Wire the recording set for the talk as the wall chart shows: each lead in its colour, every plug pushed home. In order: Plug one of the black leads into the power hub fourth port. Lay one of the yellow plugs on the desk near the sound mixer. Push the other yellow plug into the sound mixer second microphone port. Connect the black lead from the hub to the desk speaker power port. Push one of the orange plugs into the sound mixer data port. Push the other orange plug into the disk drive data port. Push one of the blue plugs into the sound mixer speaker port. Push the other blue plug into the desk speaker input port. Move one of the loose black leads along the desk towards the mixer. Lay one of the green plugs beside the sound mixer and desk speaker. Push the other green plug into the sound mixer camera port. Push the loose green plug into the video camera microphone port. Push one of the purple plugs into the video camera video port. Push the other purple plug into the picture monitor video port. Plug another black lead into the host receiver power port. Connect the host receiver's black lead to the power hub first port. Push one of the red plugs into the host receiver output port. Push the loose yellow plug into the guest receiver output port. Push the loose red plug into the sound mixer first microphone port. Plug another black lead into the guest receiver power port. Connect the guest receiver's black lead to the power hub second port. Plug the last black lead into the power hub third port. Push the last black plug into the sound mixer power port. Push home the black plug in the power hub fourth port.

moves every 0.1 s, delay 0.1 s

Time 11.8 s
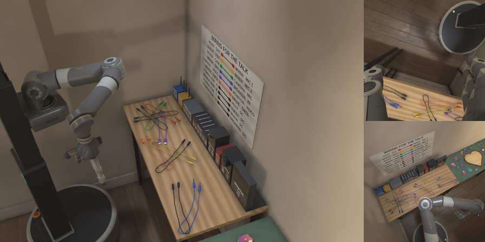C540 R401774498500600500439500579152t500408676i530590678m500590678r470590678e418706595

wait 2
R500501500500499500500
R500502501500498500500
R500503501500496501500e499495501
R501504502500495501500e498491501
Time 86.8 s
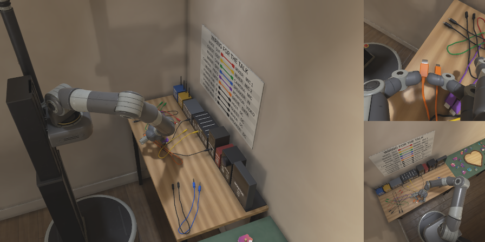C540 R449825605458573553568487572009t500482659i530603673m500514659r470605672e448701516

R500491443492526495500i500497501m500490495r500496502
R506494447491527496500t500510494m500487493
R513496451491528497500t500511493i500499500m500484491r500499500
R520498455491528498500t500513492i500497501m500481489r500499500
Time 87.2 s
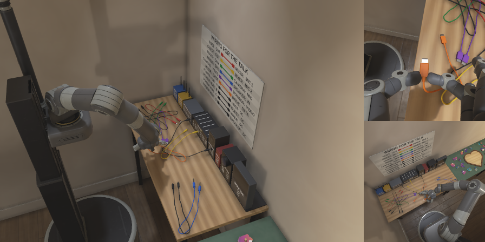C540 R451821581486582555591488540009t500482658i530599675m500515660r470599675e431683500

R525499459492529499500t500514491i500496501m500479487r500498500
R529499464494529500500t500516490i500496501m500477485r500497501
R533500468496529500500t500517489m500476484r500497501
R538500475497530500500t500518488m500474483
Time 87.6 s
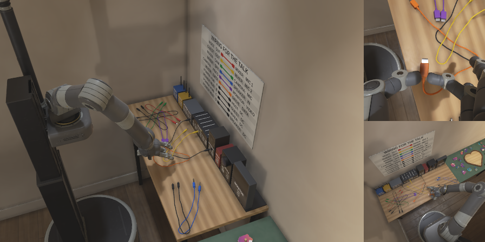C540 R463821563510588547599490498009t500482659i530594676m500515659r470597675e422674497

R542500484499530500500r500498501
R543500499502529499500
R543500514504528498500
R538500525504526497500
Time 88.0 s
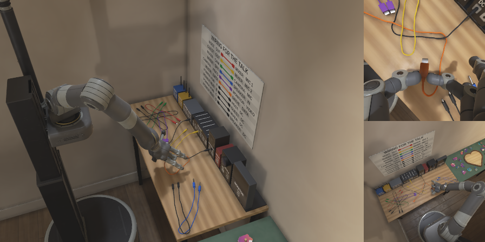C540 R482821558529588538588491454009t500482659i530594676m500514659r470595676e423675498

R532501531504524496500
R525501534505522495500
R521501533505519494500t500520486m500476485
R518501532505517494500
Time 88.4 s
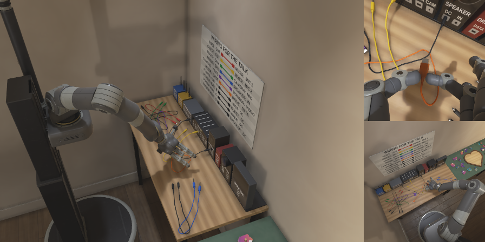C540 R496821571546583531566491425007t500481661i530594676m500510656r470594676e431682501

R516501533504516494500t500521485m500486496
R515502533504515493500t500519487i500501500m500489500e518537504
R513503535504513493500t500517489i500502500m500492502r500502499e519540508
R513504537503513493500t500515490i500504499m500494503r500504498e522539516
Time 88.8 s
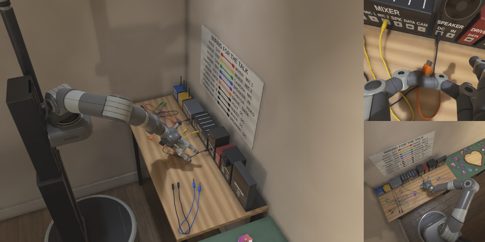C540 R503822584559577523545492411000t500483661i530595676m500502650r470594676e439695503

R514506542502513493500t500517488i500505498m500492500r500506497e526540528
R518511541502510494500t500517488i500504498m500489497e524541531
R524519536502505494500t500517488m500488496
R522518525t500518488m500487495
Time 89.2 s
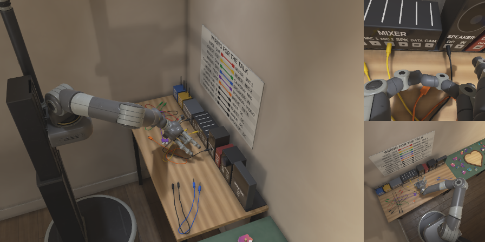C540 R511826600569571515529492404000t500485661i530600674m500503654r470600674e449712513

R510509512t500518487m500486494
Rt500518487i500499500m500485493
Rt500519487r500499501
Rt500517488i500493503m500487495r500492504
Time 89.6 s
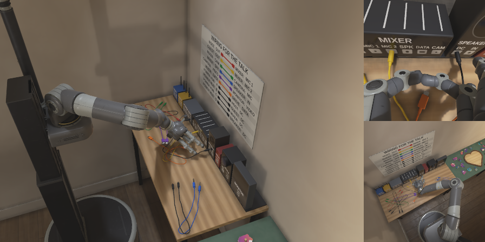C540 R515829605571569515528492404000t500485661i530600674m500504654r470600674e452719519

R500500500t500514490i500491504m500492498r500491504
R495493499500501500500t500510493i500491504m500496501r500491504
R488483498500503500500t500506495i500491503m500502504r500491503
R480480498499506501500i500501500m500503504r500501499
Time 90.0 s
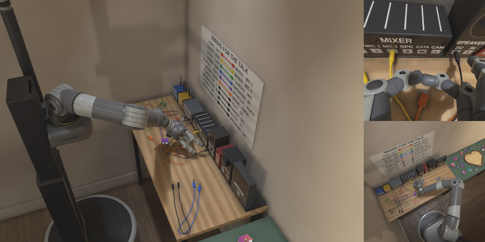C540 R513826604571569514526492404000t500486661i530589678m500505656r470590678e452717518

R474485498498510501500t500505496i500510496r500510496
R472494499498514501500t500502497i500513494m500503502r500514494
R471502499498516502500t500496498i500517491m500508502r500517491e508511518
R472511499498517503500t500492498i500517490m500512502r500521487e509519522
